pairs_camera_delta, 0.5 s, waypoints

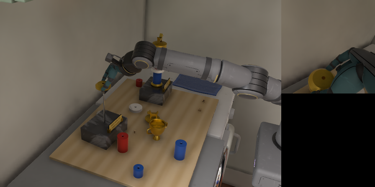R -123 -32 970, -58 73 36, -12 -52 85, 32, tips 14 9 104, 13 68 105, 6 38 52. Base. Camera 702, 4 -86 -52

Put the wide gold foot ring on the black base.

position x=-3 y=+79 z=+48 rotation rx=-0.8 ry=-0.2 rz=+0.4 grip=-15 thumb thumb_x=+1 thumb_y=+10 thumb_z=-1 index index_x=+1 index_y=-9 index_z=-1 middle middle_x=+0 middle_y=+0 middle_z=+0 | base forward=+0 left=+0 turn_left=+0.0
